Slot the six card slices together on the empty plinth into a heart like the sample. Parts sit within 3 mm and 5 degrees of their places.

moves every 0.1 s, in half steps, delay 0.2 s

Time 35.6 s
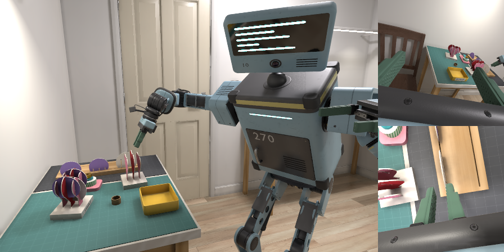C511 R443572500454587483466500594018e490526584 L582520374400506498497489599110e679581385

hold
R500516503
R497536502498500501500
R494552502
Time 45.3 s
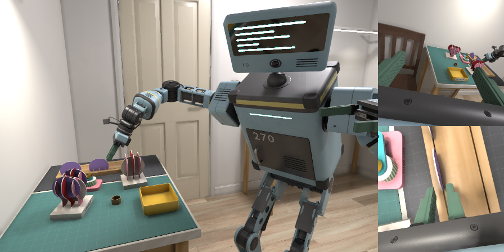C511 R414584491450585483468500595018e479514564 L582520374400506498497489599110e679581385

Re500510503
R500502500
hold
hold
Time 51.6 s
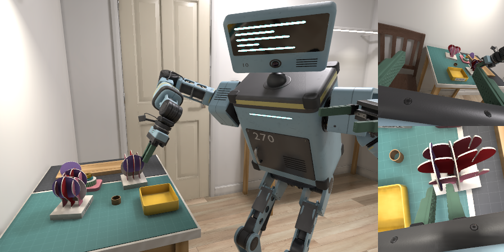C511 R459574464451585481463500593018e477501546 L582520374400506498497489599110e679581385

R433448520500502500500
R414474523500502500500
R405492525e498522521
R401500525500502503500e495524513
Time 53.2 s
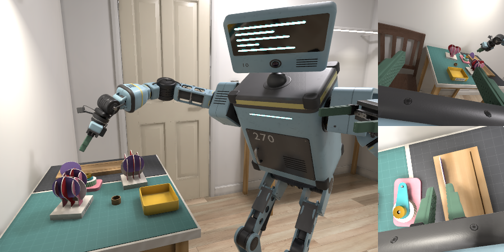C511 R390571482448584482468500595018e474510545 L582520374400506498497489599110e679581385

R500516500
hold
hold
hold
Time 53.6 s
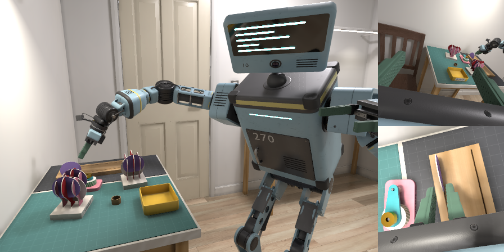C511 R389577482448583482467500595018e473514543 L582520374400506498497489599110e679581385

R500514500
R499528498
R496544498497500500500
R496552498
R497546500
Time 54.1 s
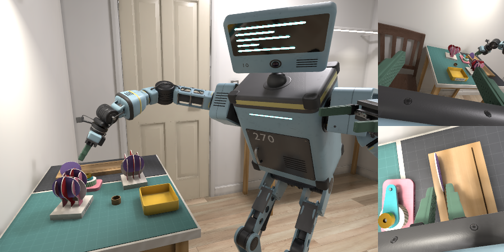C511 R389580482448583482468500595018e473515542 L582520374400506498497489599110e679581385

R499534498
R499518498
hold
R500500500
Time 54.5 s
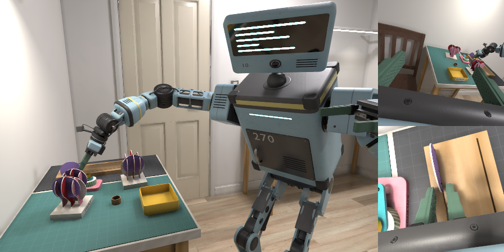C511 R388589482448583481468501595018e472519540 L582520374400506498497489599110e679581385

hold
R500500500500502500482
hold
R500500500
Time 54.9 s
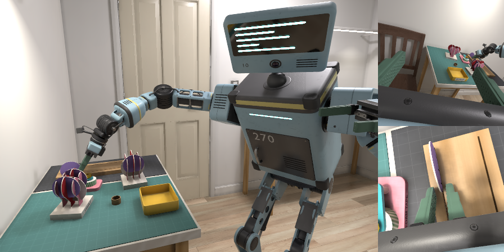C511 R388590482448583481468501595017e472519540 L582520374400506498497489599110e679581385

hold
R500498500
R500484500
R501468502
R510444500
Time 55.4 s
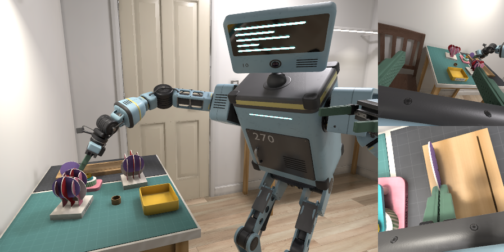C511 R388590482448583482468501595001e472519540 L582520374400506498497489599110e679581385

R523430498e508472529
R548432496500498500500
R574446495
R590458493500498500500
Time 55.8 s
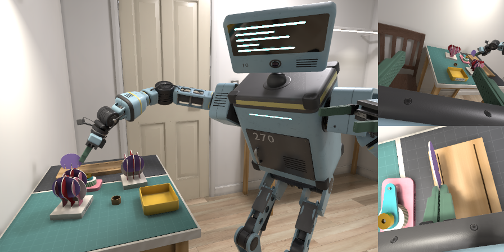C511 R389581482448583481468501595001e473514544 L582520374400506498497489599110e678581385

R595466493500498500500
R595470493
R595470493502498499500
R598470493
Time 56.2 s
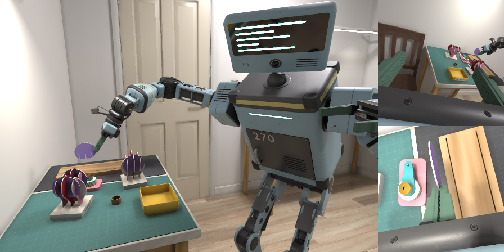C511 R408569480447583481467501594001e477508555 L582520374400506498497489599110e678581385

R598470493500498500500
R598470493500498500500
R595472493e510494518
R595472493500498497500e507496510
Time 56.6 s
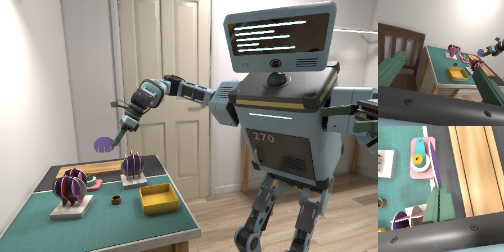C511 R429562479447582480465500594001e481506563 L582520374400506498497489599110e678581385

R589476494e506490505
R563496495500498500500
R532518497
R510520498
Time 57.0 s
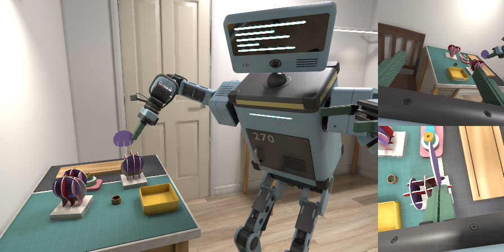C511 R449556478447583480464500593001e483504566 L582520374400506498497489599110e678581385

hold
hold
hold
R501510502500500497500
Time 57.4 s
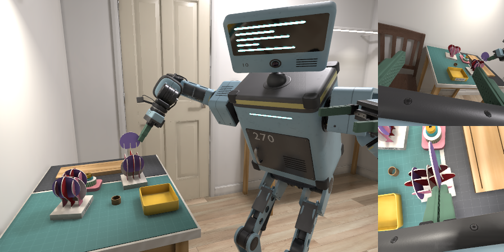C511 R453558477447582479464500593001e482504565 L582520374400506498497489599110e678581385

R502522503502500496500
R501536504
R500544500
R500544500
R500538500
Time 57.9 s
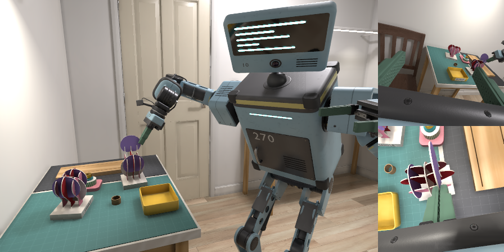C511 R453563478449584480464500593001e482505565 L582520374400506498497489599110e679581385

R500522500
hold
hold
hold
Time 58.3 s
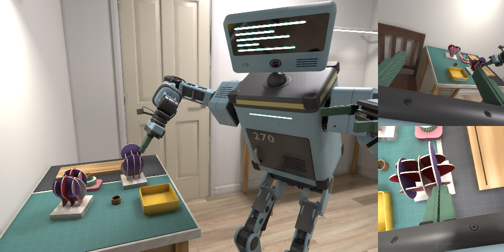C511 R453570478449584480464500593001e481507564 L582520374400506498497489599110e679581385

R500502500
R499504498
R499508498
R500510500
R500512500
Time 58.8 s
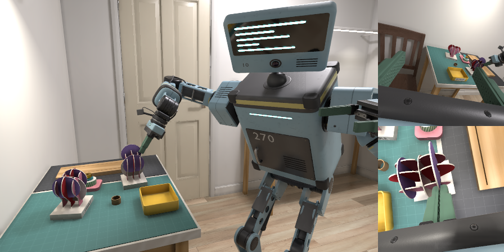C511 R453571477449584480464500593001e481507564 L582520374400506498497489599110e679581385

R500514500
R500516500
R500518500
R500516500
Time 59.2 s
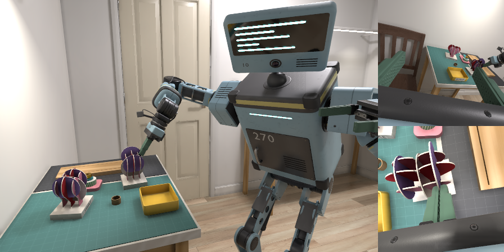C511 R453573477449584480464500593001e480508563 L582520374400506498497489599110e679581385

R500512500
R500508500
hold
R500500500
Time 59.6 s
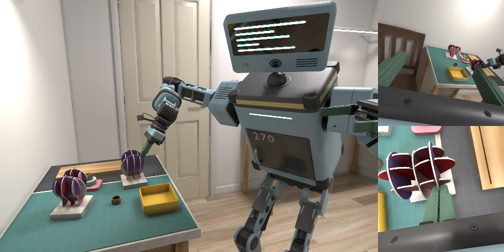C511 R453577477449584480464500593001e480509562 L582520374400506498497489599110e679581385

hold
R500500500500500500517
hold
hold
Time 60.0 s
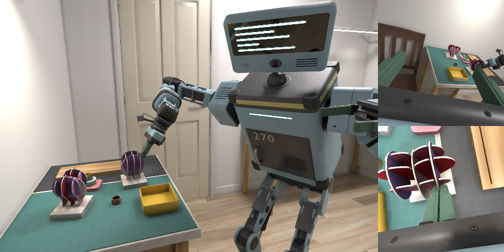C511 R453577477449583480464500593003e480509562 L582520374400506498497489599110e679581385

hold
R500496500
R507482503
R517466503
R538448495
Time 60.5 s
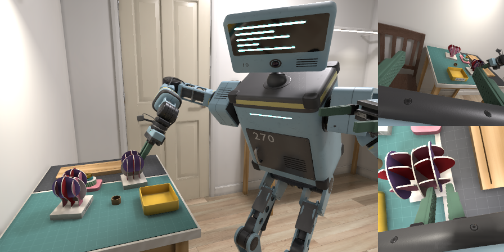C511 R453577477449583480464500593018e480509562 L582520374400506498497489599110e679581385

R559438486
R573440476
R579446467
R582450464e505446448
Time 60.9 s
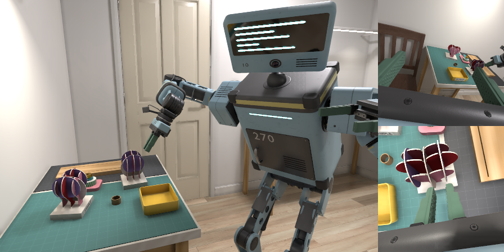C511 R461567477449583480464500593018e481504562 L582520374400506498497489599110e679581385

R579452467
R562464474
R542474480
R520488491
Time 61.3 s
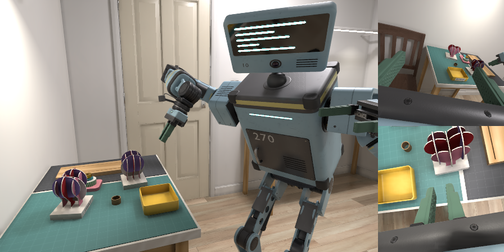C511 R478556469448583480464500593018e483492552 L582520374400506498497489599110e679581385

hold
hold
hold
hold
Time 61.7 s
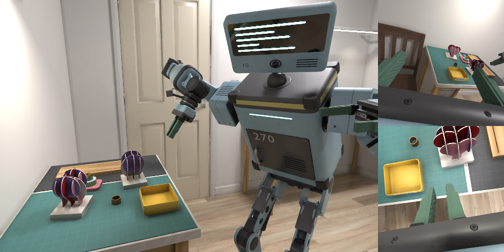C511 R484552467448583480464500593018e484488547 L582520374400506498497489599110e679581385

hold
hold
hold
hold
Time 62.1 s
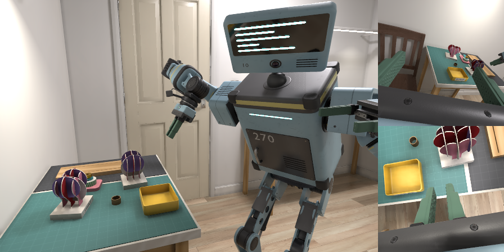C511 R484552467448583480464500593018e484488548 L582520374400506498497489599110e679581385

hold
hold
hold
hold
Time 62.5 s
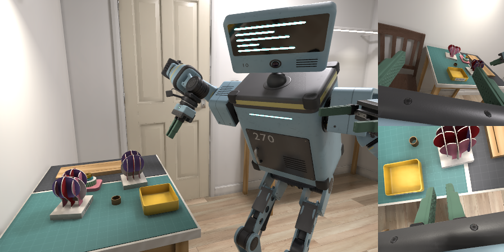C511 R484552467448583480464500593018e484488548 L582520374400506498497489599110e679581385

done
